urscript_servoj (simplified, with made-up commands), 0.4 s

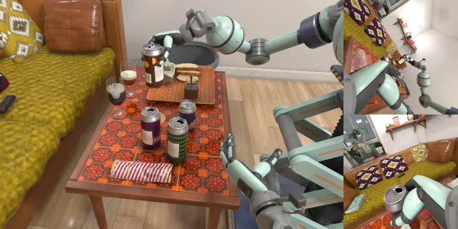R joints 42 34 -27 107 30 -69 89, 667 -179 259, 42 66 -62, 83 -56 -3, 57, tips 16 4 125, 21 74 125, 4 78 125, -12 76 122. L joints -10 54 -11 118 143 -45 -2, 361 155 207, -34 -94 7, -94 34 1, 96, tips 15 12 123, 21 -104 125, 4 -106 126, -13 -107 122. Torso joints 109. Camera 508 632 641, 8 -80 -60, -99 -11 1
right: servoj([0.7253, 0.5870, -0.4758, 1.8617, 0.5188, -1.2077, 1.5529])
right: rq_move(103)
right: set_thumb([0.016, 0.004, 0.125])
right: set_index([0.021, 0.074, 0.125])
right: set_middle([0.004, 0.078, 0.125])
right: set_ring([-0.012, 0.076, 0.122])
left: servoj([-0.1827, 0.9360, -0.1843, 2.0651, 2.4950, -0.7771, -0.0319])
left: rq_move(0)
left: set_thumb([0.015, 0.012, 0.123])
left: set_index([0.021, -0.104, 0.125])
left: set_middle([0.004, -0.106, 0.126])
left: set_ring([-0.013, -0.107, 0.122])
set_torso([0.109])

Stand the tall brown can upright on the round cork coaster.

right: servoj([0.5995, 0.5637, -0.4861, 1.7951, 0.4193, -1.0581, 1.5520])
right: rq_move(142)
right: set_thumb([0.016, 0.016, 0.125])
right: set_index([0.020, 0.065, 0.123])
right: set_middle([0.004, 0.074, 0.124])
right: set_ring([-0.013, 0.074, 0.121])
left: set_index([0.021, -0.106, 0.125])
